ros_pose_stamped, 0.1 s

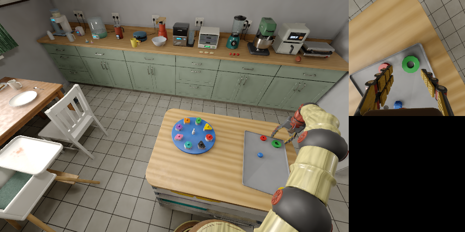R 790 -283 87, 0 1 -100, -39 -92 -1, 70. Base. Camera 56 213 916, 62 22 -75, 33 -94 0
pose: {position: {x: 0.7896, y: -0.2832, z: 0.0867}, orientation: {x: -0.980, y: 0.197, z: 0.000, w: 0.004}}
gripper: {position: 0.0699}
base: {forward: 0.0000, left: 0.0000, turn_left: 0.000}

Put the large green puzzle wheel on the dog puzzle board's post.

pose: {position: {x: 0.7916, y: -0.3000, z: 0.0689}, orientation: {x: -0.981, y: 0.196, z: -0.004, w: 0.000}}
base: {forward: 0.0001, left: 0.0003, turn_left: 0.000}
